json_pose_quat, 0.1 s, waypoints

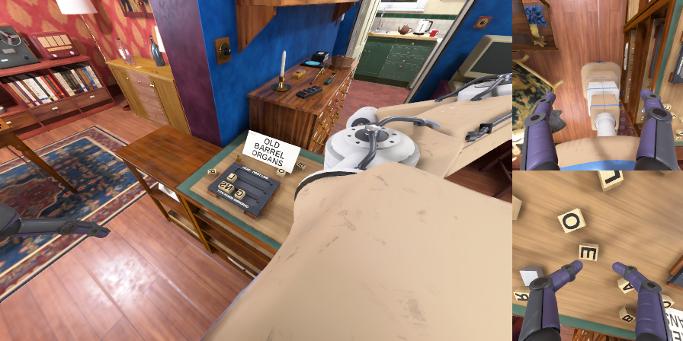R 38 -552 79, 1 -2 -100, 95 32 0, 45, tips 0 -31 146, 0 31 146. L 345 31 339, 0 0 -100, 0 -100 0, 126, tips 0 75 146, 0 -74 147. Base. Head -58 45. Camera 59 -72 610, 37 -60 -71, -85 -53 0
{"right": {"position": [0.038, -0.552, 0.079], "rotation": [0.011, 0.581, 0.814, -0.006], "gripper": 0.045, "thumb": [0.000, -0.031, 0.146], "index": [0.000, 0.031, 0.146]}, "left": {"position": [0.345, 0.031, 0.339], "rotation": [0.001, -1.000, 0.000, 0.001], "gripper": 0.126, "thumb": [0.000, 0.075, 0.146], "index": [0.000, -0.074, 0.147]}, "base": [0.000, 0.000, 0.000], "head": [-1.013, 0.787]}

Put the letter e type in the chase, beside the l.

{"right": {"position": [0.027, -0.554, 0.069], "rotation": [0.005, 0.598, 0.802, -0.003], "gripper": 0.044, "index": [0.000, 0.030, 0.147]}, "left": {"position": [0.345, 0.030, 0.339]}, "base": [-0.001, 0.000, 0.000]}
